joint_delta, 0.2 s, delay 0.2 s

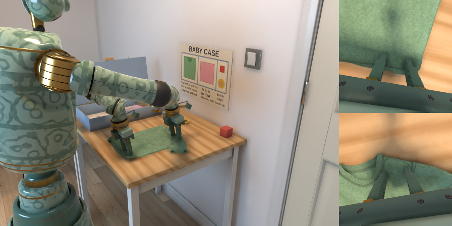R joints 80 17 -96 67 -133 78 33, 593 -109 20, 18 0 -98, 0 -100 -1, 39. L joints 59 -5 -91 93 80 -118 135, 334 -106 22, 17 0 -98, -2 -100 0, 39. Torso joints 299. Base. Camera -121 -1056 592, 54 76 -36, 81 -58 0

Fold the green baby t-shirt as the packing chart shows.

R496497500495499496500500 L497500498497494505496500 B500500500
